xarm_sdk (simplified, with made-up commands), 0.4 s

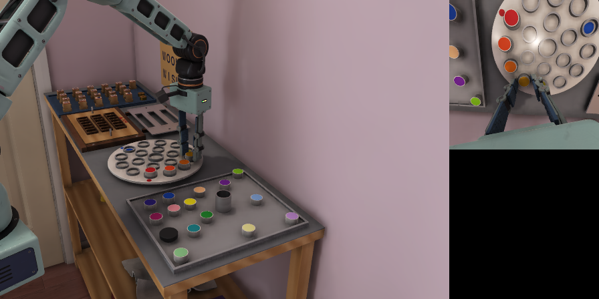R 592 88 43, 0 1 -100, -9 100 1, 36. Camera -102 -724 568, 64 63 -44, 71 -70 3
arm.set_servo_cartesian([591.9, 87.9, 43.0, 179.6, -0.1, -175.1])
arm.set_gripper_position(224)

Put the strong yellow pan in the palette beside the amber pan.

arm.set_servo_cartesian([588.9, 84.6, 60.7, 179.6, -0.1, -175.1])
